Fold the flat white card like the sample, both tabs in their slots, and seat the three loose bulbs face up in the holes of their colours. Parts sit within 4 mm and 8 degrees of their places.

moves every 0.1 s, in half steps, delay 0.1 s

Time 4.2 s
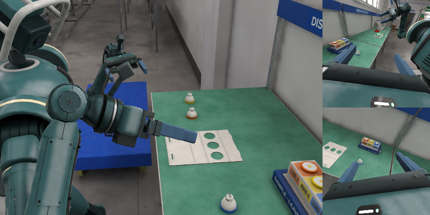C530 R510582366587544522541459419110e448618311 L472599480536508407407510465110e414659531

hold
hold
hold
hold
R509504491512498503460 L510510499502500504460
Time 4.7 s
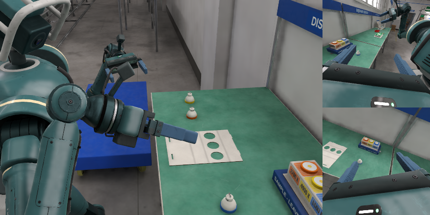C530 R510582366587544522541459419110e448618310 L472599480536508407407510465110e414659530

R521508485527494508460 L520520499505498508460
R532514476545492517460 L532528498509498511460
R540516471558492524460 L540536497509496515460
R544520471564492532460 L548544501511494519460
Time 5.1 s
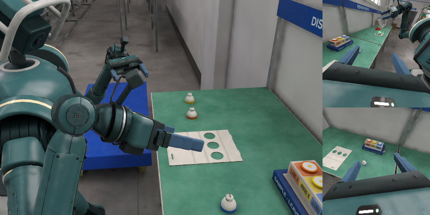C530 R514584363583544533546476415092e448625313 L476602479536513408407507465089e415658531

R546522475569494539460 L554550502514490523462
R543526483567496547466 L561554506516486525500
R539526491564498552500 L561556508516482525500
R538526497560502556500 L561558512518480527500e523484506
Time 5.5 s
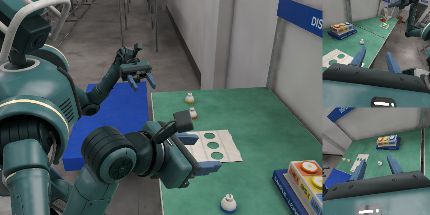C530 R524589358566544561547539421052e449629316 L489613480540529413410494457048e419654535

R536524503556504560500 L561558514518478527500
R533526510553506564500 L563556518518476527500
R531528516549508565500 L562556520518474527500
R530528522547508567500 L560556522518470529500
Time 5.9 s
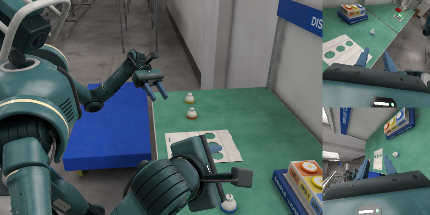C530 R531594358551542575522578441040e451626315 L501624483544545423418485444042e423652536

R528528528545510567500 L558556524518470529500
R524530534543512569500 L558556528518468529500
R525530540541512571500 L558554530518466527500
R523530546539512569500 L556552530520464527500e539484485
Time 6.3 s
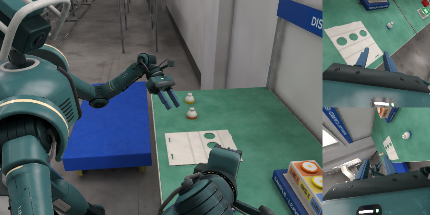C530 R537600364537537585475592471040e454622314 L513636488548564440436478426042e429647536

R522530551539512569500 L554554532520464527500
R520532557539512571500 L555554534520464527500
R520532563537512574500 L555552536522462527500
R519532571535512574500 L551550537522462525500
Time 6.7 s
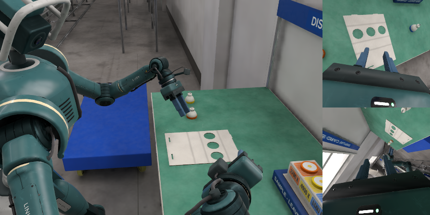C530 R541607374528528592430572500040e457621315 L525647494546580462462479410042e438643533

R517532575535512574500 L547548535522464523500
R516534581537512574500 L542542533521468521500
R516534585537512572500 L536534530519472519500
R514536591539510573500 L530528526515476515500
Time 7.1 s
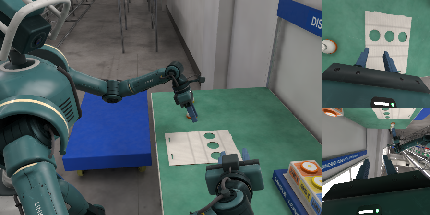C530 R545614390524517596405523520040e462626320 L536657502538591486490489401042e448637528

R513536595539510571500 L523524520513480511500
R511536603541510571500 L517518515511486507500
R511536607543508569500 L511512509506490506500
R510536608545506565500 L506504506
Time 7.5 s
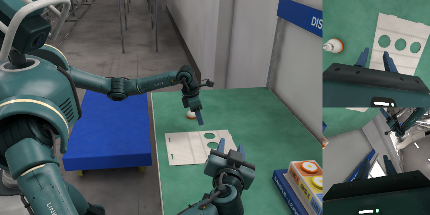C530 R548621410527502596410466526040e466634328 L541662506531595500505498400042e454633523

R509536606542506559500 L502502502502498500500
R507530594536504550500e507554568
R504524580531502540500 L500500500500500500500
R504518558524502528500
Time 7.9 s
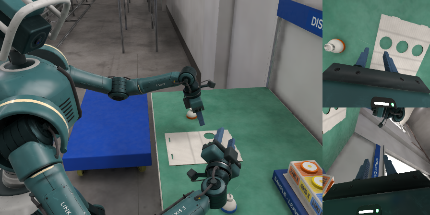C530 R550629432533486593434426512040e469645341 L542663507530595503508500400042e455632523

R503514538515502519500
R501508520507500510500
R500502506502500504500
hold
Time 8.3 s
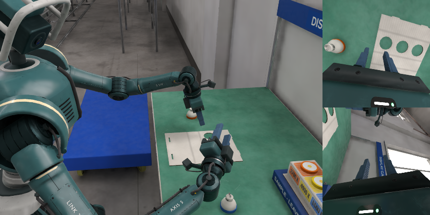C530 R551632441536479591447415502040e469651349 L542663507529596502508500400042e455632523

hold
L514516499
L530530500
L540542499
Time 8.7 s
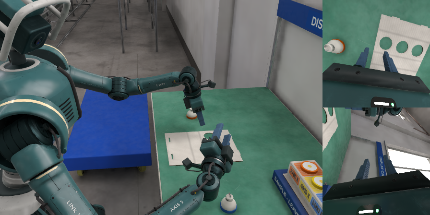C530 R551632441537479591447415502040e469651349 L543664507530596502508500400042e455631522

L540544501
L528542500
L514532501
L504524500
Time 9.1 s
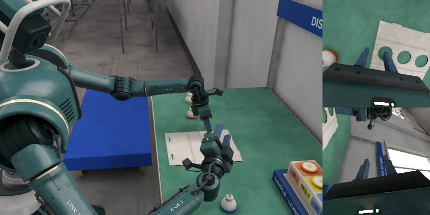C530 R551632441537479591447415502040e469650349 L550672507529596502508500400042e460628516

L500516500
L500510500
hold
hold
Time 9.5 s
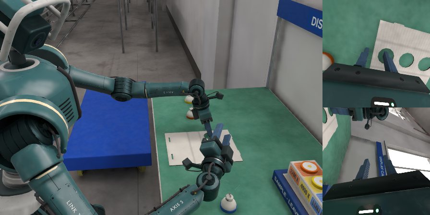C530 R551632441537479591447415502040e469650349 L551676507530595502508500400042e460629515

L500504500500500500460
hold
hold
hold
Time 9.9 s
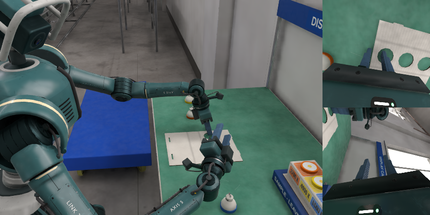C530 R551632441537479591447415502040e469650349 L551676507530595502508500400024e460629515

hold
hold
hold
hold
L500488502501500492500
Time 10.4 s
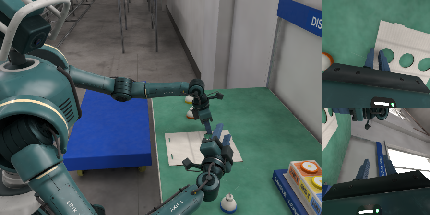C530 R551632441537479591447415502040e469651349 L551676507530595502508500400014e460629515

L500468502503502482500e477518538
L500448498502502472500e466518555
L497442492502504466500
L495440486501506464500
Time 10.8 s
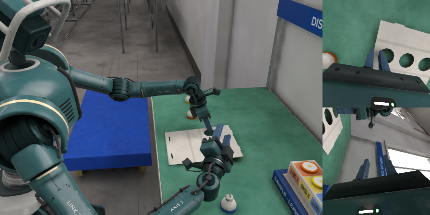C530 R551632441537479591447415502040e469651349 L551670507541591503507501400014e456632521

L493440484501508462500
L491440483499510462500
L489444483499512464500
L489454483500510470500
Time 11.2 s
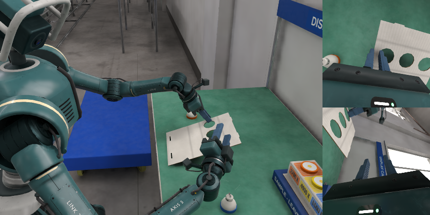C530 R551632441537479591447415502040e469651349 L549658504564577501502500400014e447637530

L493468486499508480500
L497484492499504490500
L500494498500502496500
hold
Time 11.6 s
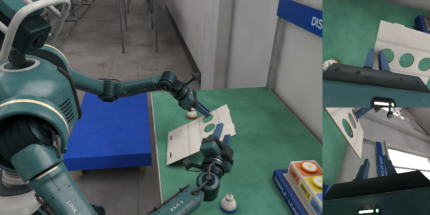C530 R551632441537479591447415502040e469651349 L547650501575566497496500400014e442639534

hold
R511516507
R523532514500502500500
R536548524 L500502500
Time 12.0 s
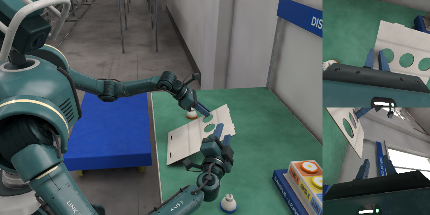C530 R552633441537479591447415502040e469651350 L547650501576565497496500400014e442640534

R540552529500502500500
R531540538500502500500
R517522545
R507510544
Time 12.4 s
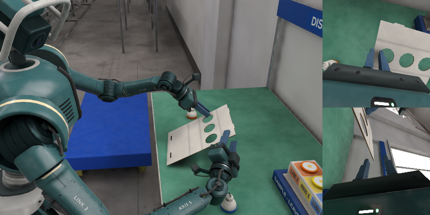C530 R559643447538479590447415502040e473653362 L547650501576565497496500400014e441640534

R504504536
R502502522
hold
hold
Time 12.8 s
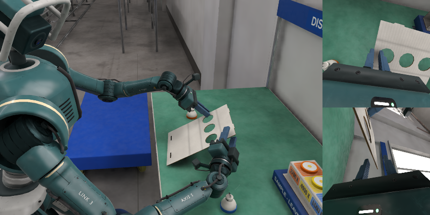C530 R560644455538479590447415503040e474653368 L547650501576565497496500400014e441640534

R500498500500500500460
R500500500
hold
hold
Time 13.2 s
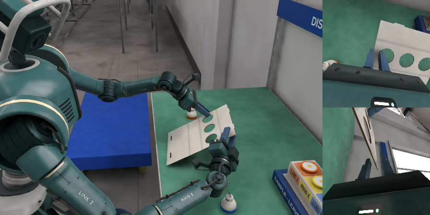C530 R560644455538479590447415503027e474653368 L547650501576565497496500400014e441640534

hold
hold
hold
hold
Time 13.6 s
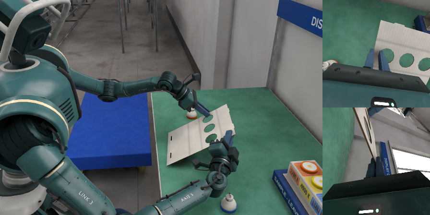C530 R560644455538479590447415503002e474653368 L547650501576565497496500400014e441640534

hold
hold
L500500500500500500520
hold
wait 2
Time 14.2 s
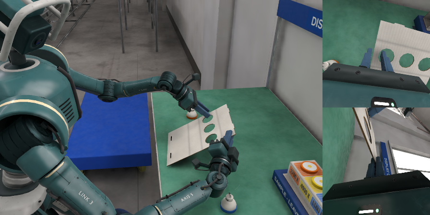C530 R560644455538479590447415503002e474653368 L547650501576565497496500400031e441640534

hold
hold
L492490501
L480470501
L468466502498514500486
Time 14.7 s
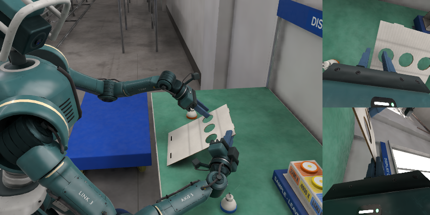C530 R560644455538479590447415503002e474653368 L546649501576565497496500400034e441640534

L462482499498540498500
L458506499498562498500
L456520497498572498500
L456524497496576498500
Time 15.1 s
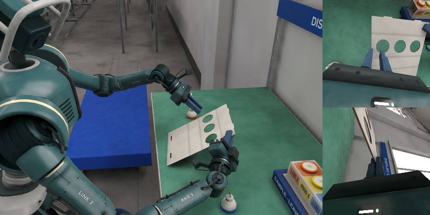C530 R560644455538479590447415503002e474653368 L538647501571565473465500406020e435637542

L454526499496576498500e477496520
L452524501496576496500
L450524499496576496500
L454524499496572496500
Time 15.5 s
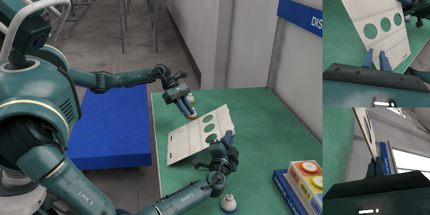C530 R560644455538479590447415503002e474654367 L528652501548563439422499438020e429636547

L458530497496564496500
L470536494498548498500
L487542491500524500500
L497534490
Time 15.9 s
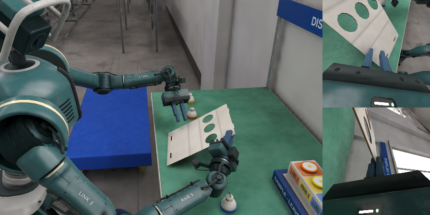C530 R560644455538479590447415503002e474654367 L521658500521560423404500474020e434635545

L500520494
L500504498500500500500
hold
hold
R492488501501500488500 L500504500
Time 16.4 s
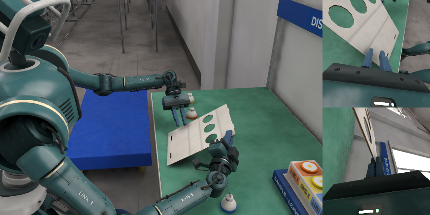C530 R560644455538479590447415503002e474654367 L520662499520561423403500475020e434637543

R480476499500500472500 L500508500
R468464500499502456500 L500512500
R458460501498500446500 L502512500
R450460503498500440500e477520518 L502512498
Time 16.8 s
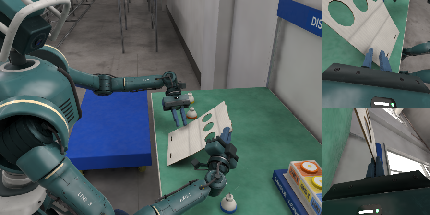C530 R557640455534474590433426505002e473655368 L521663499520561423403500474020e434637543

R444464504500500438500 L502512500
R438470504500498438500 L502514500
R436478504500498438500 L502516500
R434486505500498438500 L502516500
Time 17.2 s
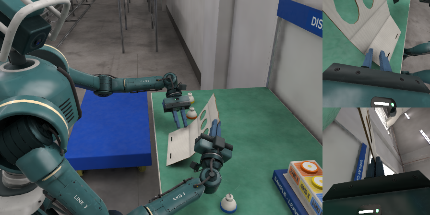C530 R546632455521465591408462507002e468658370 L521665499521560423403500474020e435637542

R432492505500498436500 L500514500
R438498502500498436500 L500512500
R444504502500498438500 L500512500
R450510501500500438500 L502512498
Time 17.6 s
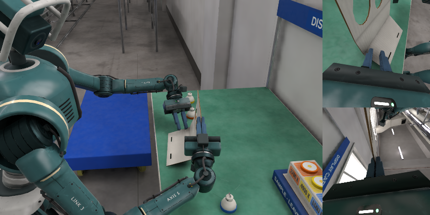C530 R531630457501462592401512506002e465661371 L522667499521560423403500474020e435638541

R456514501500500436500 L502512498
R460520501497500434500e501500512 L500514498
R466524500498500436500 L500516498
R468528500498500436500 L500516498
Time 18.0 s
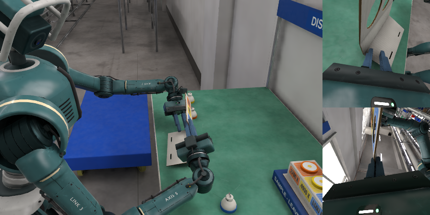C530 R523633457487467593413549505002e464662372 L522669499521561423403500474020e436638541

R468530500498500436500 L502516498
R470534500498500436500 L502516500
R470536500498500436500 L500516500
R474536502497500434500 L500516500
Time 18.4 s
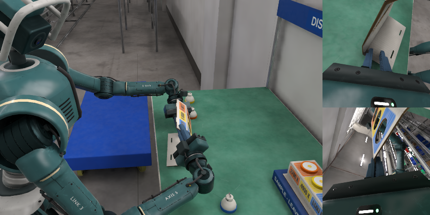C530 R516640457474478594442582503002e464661371 L523672499520561423403500474020e436639540

R476536502498500436500 L500514500
R478536502498500436500 L500512500
R478538502498500436500 L500512500
R484540501498500438500e491506493
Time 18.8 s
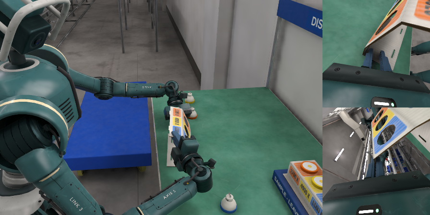C530 R510646458467494594485599501002e464661369 L523674499521560423403500474020e436639539

R490542501496500440500e489506493
R494544500496500438500 L500514502
R498544500496502438500
R500540500498502438500
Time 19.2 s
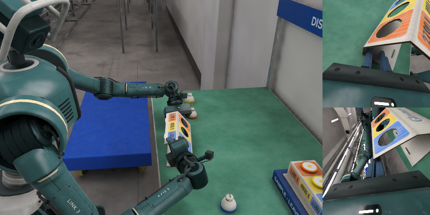C530 R507653458468512594530595498002e462662367 L523674499521560423403500474020e436640539

R502536502498502438500 L500514500
R504530502498502438500
R506528502498502438500
R508528501498502438500
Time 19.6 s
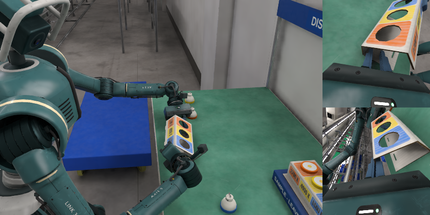C530 R506661458476527593568573496002e460662364 L523674499521560422403500474020e436640539

R510526501498502442500e477508492
R508520501499502454500
R506516502500502466500
R506510502501502480500
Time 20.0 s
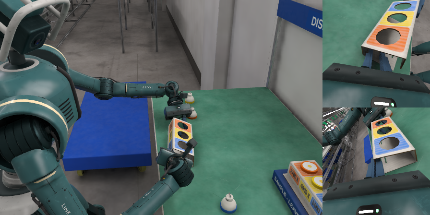C530 R507666458489536593591541495002e456663361 L523674499521560422403500474020e436640539

hold
hold
hold
R504508502501500490500
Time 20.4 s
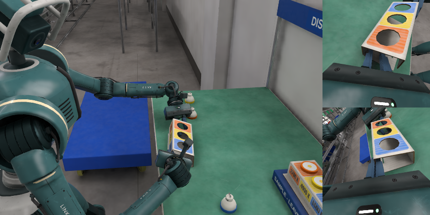C530 R508667458493537592594532495002e456663361 L523674499521560422403500474020e436640539

R504518502500500478500
R504526502500502472500
R504526502500502472500
R504524502500502476500
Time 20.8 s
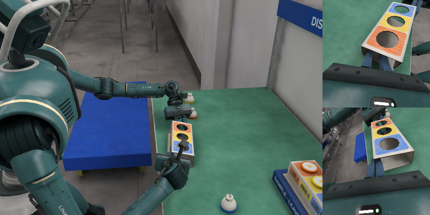C530 R508671458498539592598518494002e454664360 L523674499521560422403500474020e436640539

R504520502501500482500
R506512502501500486500
R508506501501502488500
R512504501501502490500
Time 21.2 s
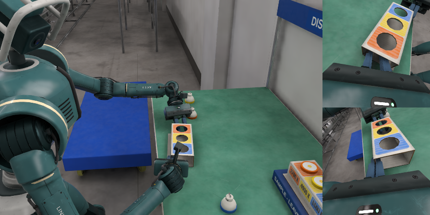C530 R509673457503539592600505495002e451665359 L523674499521560423403501474020e436640539

R512504501501502492500
R508506501
R506508502
R504510502
hold
R502506502
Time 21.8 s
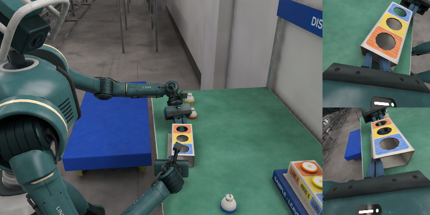C530 R509674457505539592600501495002e451665359 L523674499521560423403501474020e436640539

R502500502
R502494502
R502490502
R502490502502502496500
hold
